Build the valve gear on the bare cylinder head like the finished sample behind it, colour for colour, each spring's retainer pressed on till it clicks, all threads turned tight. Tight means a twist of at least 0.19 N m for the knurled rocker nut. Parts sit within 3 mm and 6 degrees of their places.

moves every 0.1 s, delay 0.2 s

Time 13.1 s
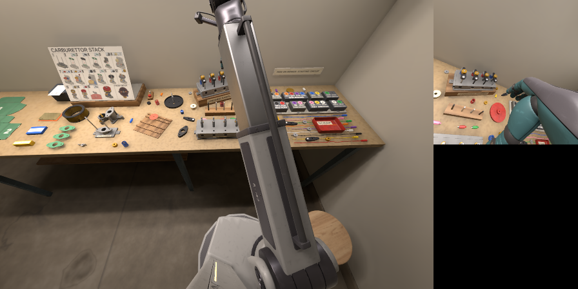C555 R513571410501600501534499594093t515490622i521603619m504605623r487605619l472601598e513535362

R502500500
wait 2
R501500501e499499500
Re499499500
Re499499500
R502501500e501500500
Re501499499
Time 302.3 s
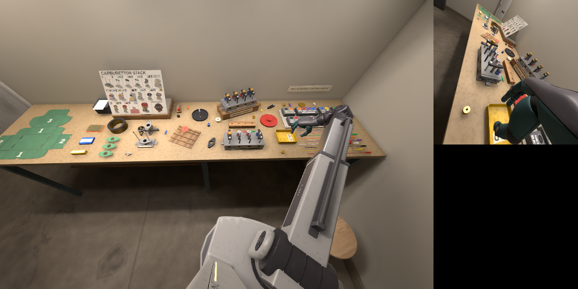C555 R622668389499600500418499557041t515520622i524576623m507576623r491532578l481532570e633618357

R552500494500518500500
R552502493500518500500
R552505493500518499500
R551510494500518499500
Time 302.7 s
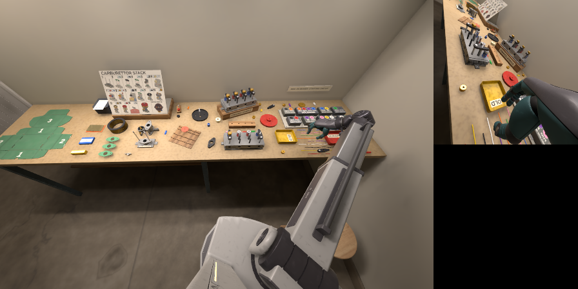C555 R648668386499600500439499579041t515520622i524576623m507576623r491532578l481532570e649618349

R549516494500517499500
R544525494500518499500
R537534495500518499500
R526541497500517499500
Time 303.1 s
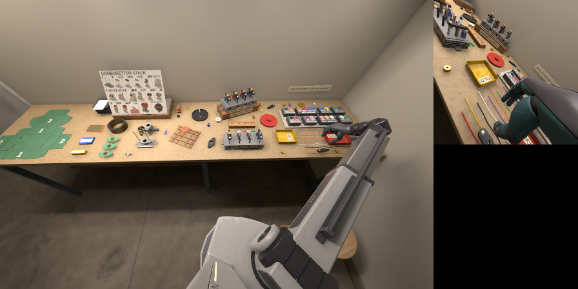C555 R670673382499600500462499593041t515520622i524576623m507576623r491532578l481532570e664622343

R516545499500516499500
R507538500500511499500
R501528500500505499500
R499515501
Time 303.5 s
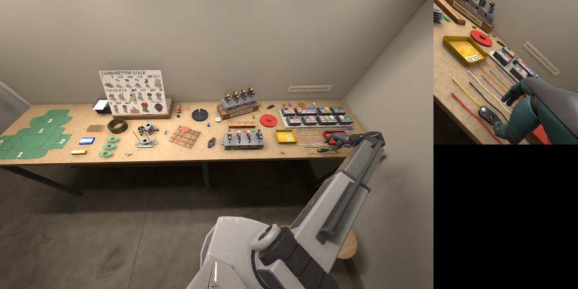C555 R681691381499600501486499599041t515520622i524576623m507576623r491532578l481532570e669636339

hold
hold
hold
hold
hold
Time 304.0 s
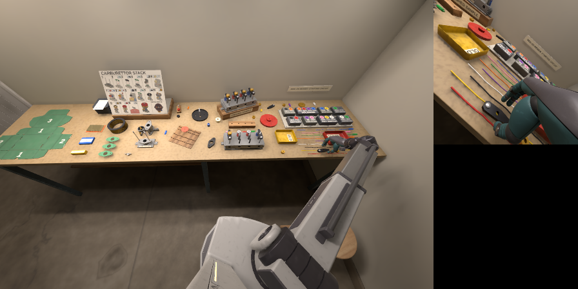C555 R681696381500600501489499599041t515520622i524576623m507576623r491532578l481532570e669643338

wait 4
R499500501
hold
hold
hold
R498503500t500505500i500496500m500496500
R496507501t500507500i500495500m500494500
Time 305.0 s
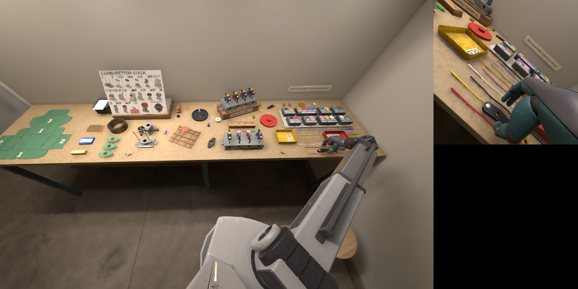C555 R681696381500600501489499599041t515520622i524576623m507576623r491532578l481532570e668643338

R496512502i500494500
R497515501t500505500i500494500m500494500
R498512500t500505500i500494500m500494500
R499508500t500505500i500494500m500494500
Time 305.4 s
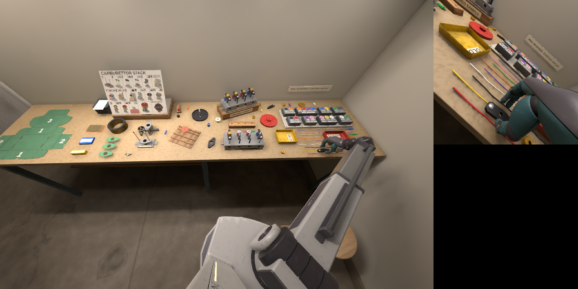C555 R679699381500600501489499599030t515525622i524571623m507571623r491532578l481532570e667645339

R500504501t500505500i500494500m500494500
Rt500501500i500498500m500499500
Rt501507497i499496499m499497498r500499498l501500500
Rt502514495i499494499m499494497r500499496l502499497
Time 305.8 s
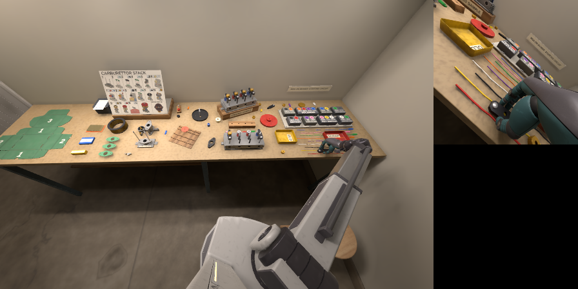C555 R679703381500600501489499599022t515529622i524565623m507565623r491532578l481532570e667649338

Rt502518494i499492498m499492497l502499496
Rr500499496l502499496
Rr500499496l502500496
Rr500499496l501500496
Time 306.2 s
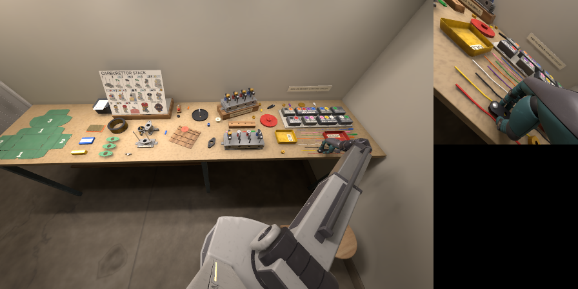C555 R679703381500600500489500599019t515529622i524564623m506564623r491531576l482531567e667649339

Rr500499496l501499496
R501497501r500499496l501500496
R501489501r500499496
R499479501500497500500i499492498m500492497r500499496l500500498
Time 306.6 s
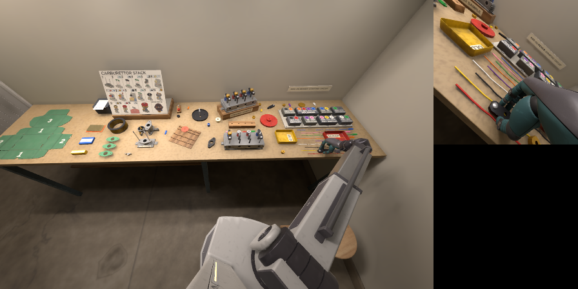C555 R679703381500600500489500599019t515529622i524563623m506564623r491530572l483530562e667649339

R497470500500493500500r500500496l500500498
R492460501500489500500r500500496
R486455502500486500500r500500496l500501499
R476456504500484501500
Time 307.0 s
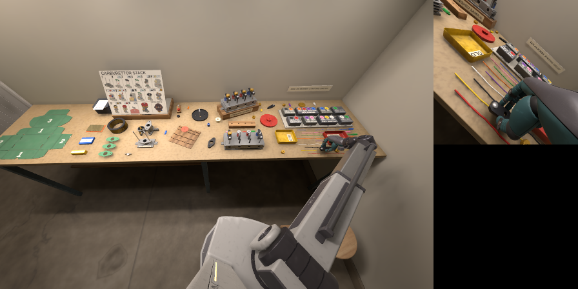C555 R679696381500600500485500599019t515530622i524564623m506564623r491529568l483530559e667641339

R467461505500484501500
R460470505500485500500
R455479506500485500500
R451486506500484501500
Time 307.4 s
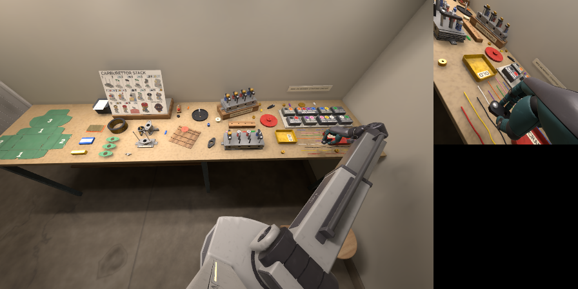C555 R668675383500600500462500592019t515530622i524564623m506564623r492529565l483531556e663625342

R449492506500484501500
R449497507500485501500
R449499507500485501500
R449500506500485500500
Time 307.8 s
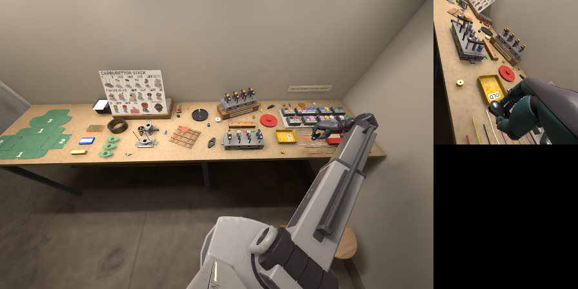C555 R647669385500600500441500581019t515530622i524564623m506564623r492529565l483531556e649619347

R449500506500485500500
R449500507500484501500
R449500507500484501500
R449499507500485501500
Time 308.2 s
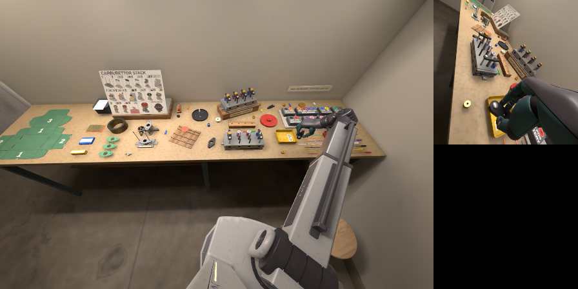C555 R625669388501600500424500565019t515530622i524564623m506564623r492529565l483531556e633619353

R449499506500485501500
R449500506500485501500
R449500506499485501500
R451500507500485500500
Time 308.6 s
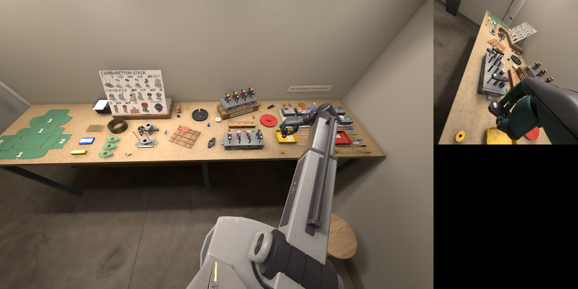C555 R602668391500600501411500545019t515530622i524564623m506564623r492529565l483531556e616619360

R450500507500485500500
R449499506500485501500
R451499506500485501500
R454500506500486501500
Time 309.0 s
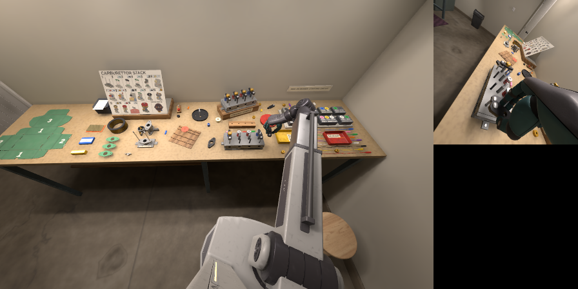C555 R582669393500600500403500526019t515530622i524564623m506564623r492529565l483531556e597619368

R459501505500487501500
R472505503500491501500
R485508502500495501500
R494506501
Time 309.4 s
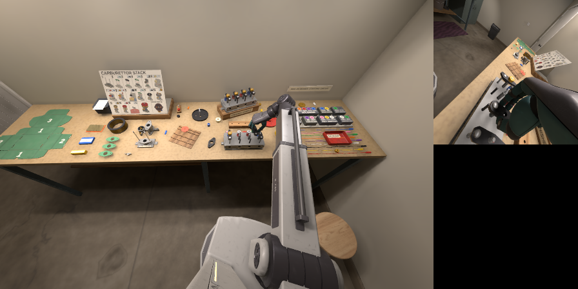C555 R560669396500600500400500504019t515530622i524564623m506564623r492529565l483531556e580619375

hold
R501500500
hold
hold
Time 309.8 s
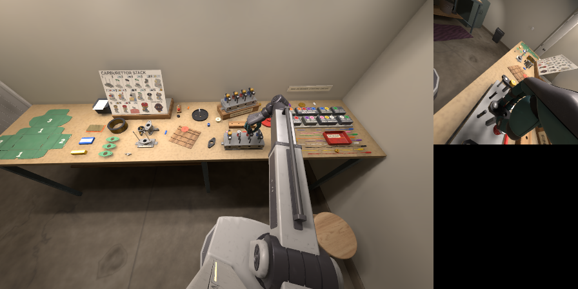C555 R554671396500600500400500497019t515530622i524564623m506564623r492529565l483531556e576621377

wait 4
R502499500
R503499500
hold
hold
hold
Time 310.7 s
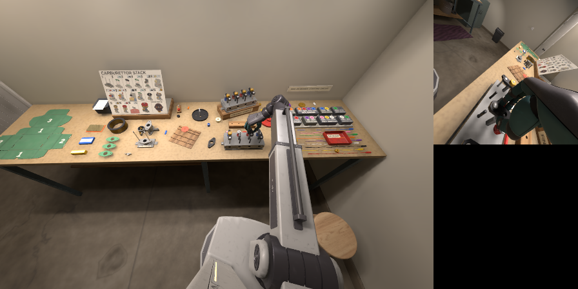C555 R554671396499600500400499497019t515530622i524564623m506564623r492529565l483531556e577621377

R501500500500499500500
R502500500500498500500
R502500500500498500500
R502501500t502516495i498491498r500500498
R501502500
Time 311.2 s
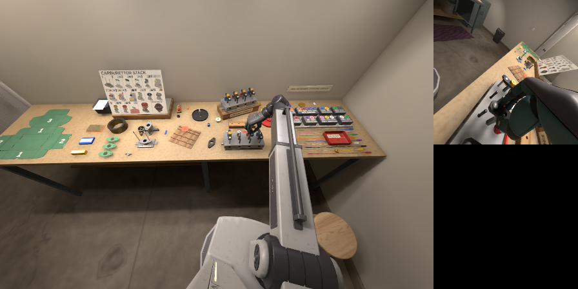C555 R554671396499600500400499496019t515530622i524564623m506564623r492529565l483531556e577621377

R501503500
R501503500
R501504500
R501504500
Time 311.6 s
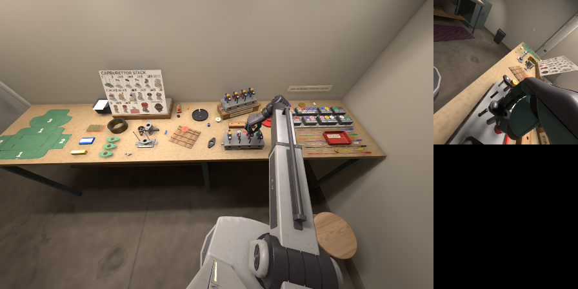C555 R554672396500600500400500495019t515530622i523564623m506564623r492529564l483531556e577622378

R501504501
R501504501
R501504500
R501504500
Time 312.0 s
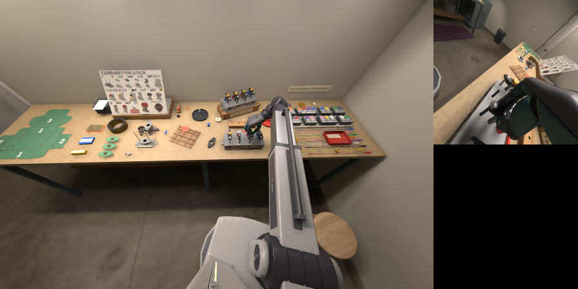C555 R554674396500600500400500495019t515530622i523564623m506564623r492529564l483531556e577624378

R501505500
R501505500
R501504500
R501504500
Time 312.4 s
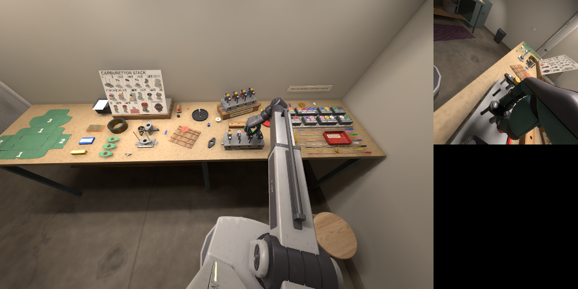C555 R554676396500600500400500495019t515530622i523564623m506564623r492529564l483531556e577626378

R501503500
R501502500
Rt500516495
R501499500
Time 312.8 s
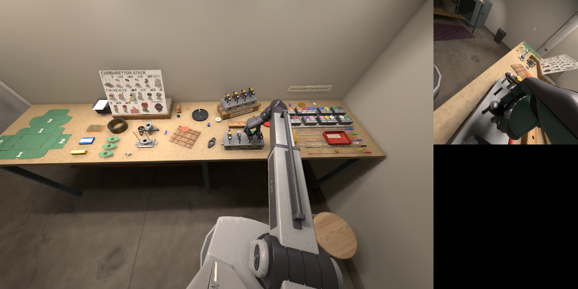C555 R554678396500600500400500495019t515530622i523564623m506564623r492529564l483531556e577627378

hold
hold
hold
hold
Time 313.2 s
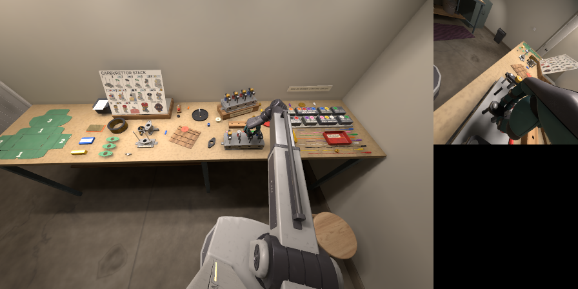C555 R554678396500600500400500495019t514530622i523564623m506564623r492529564l483531556e577627377

hold
R502500501t501511497i499494499m500494498
Rt500503499i500498499m500498499r500500499
Rt500499500i500500499m500500499r500500501l501500500
Ri500501500m500501500r499500500l500500499
Rt500499500r500500499l499500500
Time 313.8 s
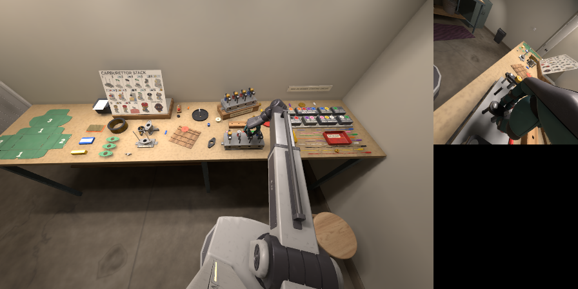C555 R554678397500600500400500495021t514529622i524564623m507565623r492529564l483531556e577627378

R501498500t500499500i500501500m500501500r500500499l500500501
R501495500t500496500i500503500m500503500l500500501
R501492500t500495500i500505500m500505500r500500503l500500502
R501487500t501497500i500505500r500501507l500500505
R501485500r500501505l500500507
